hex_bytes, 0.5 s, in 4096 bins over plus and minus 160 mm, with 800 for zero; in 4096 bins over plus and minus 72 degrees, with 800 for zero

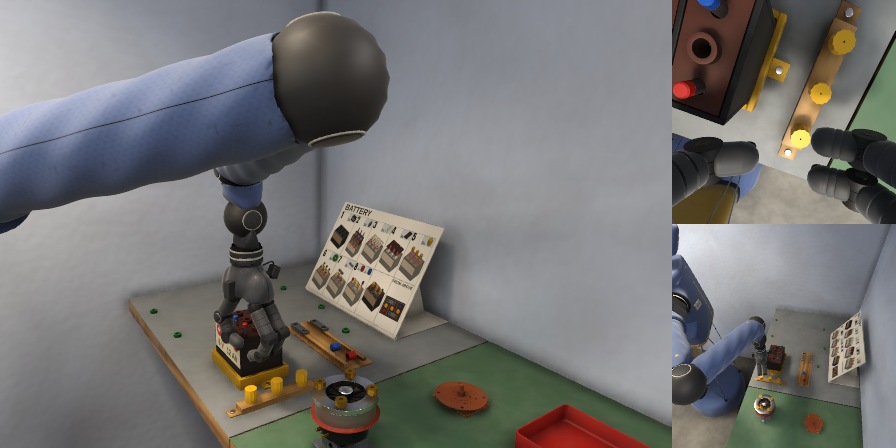R -160 455 871, -1 100 0, 79 1 -61, 36, tips 0 -30 159, 15 29 160, -15 29 160. Base. Camera 558, 0 23 97, 100 -1 0

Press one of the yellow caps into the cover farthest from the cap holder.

7488B89A98087FC7AEC238008008008008008008008008007FF8007FF
